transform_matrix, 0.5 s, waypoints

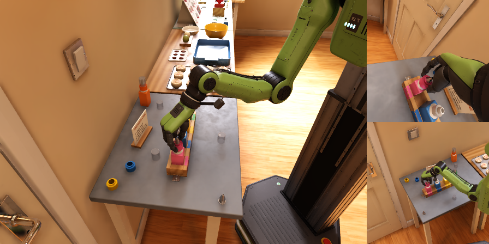R 582 -100 118, 0 0 -100, 99 17 0, 9, tips -1 29 125, 31 60 125, 6 45 68, -10 42 60. Base. Camera 738 396 657, -26 -71 -65, -93 36 -2
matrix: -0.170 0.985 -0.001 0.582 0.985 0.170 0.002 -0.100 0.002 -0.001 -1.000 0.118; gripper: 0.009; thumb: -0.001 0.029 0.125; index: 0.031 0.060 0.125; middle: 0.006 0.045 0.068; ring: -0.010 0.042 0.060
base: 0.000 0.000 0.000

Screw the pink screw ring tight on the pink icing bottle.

matrix: -0.170 0.985 0.000 0.582 0.985 0.170 0.002 -0.099 0.002 0.001 -1.000 0.118; gripper: 0.000; thumb: 0.017 0.041 0.122; index: 0.022 0.046 0.120; middle: 0.006 0.045 0.069; ring: -0.010 0.042 0.061
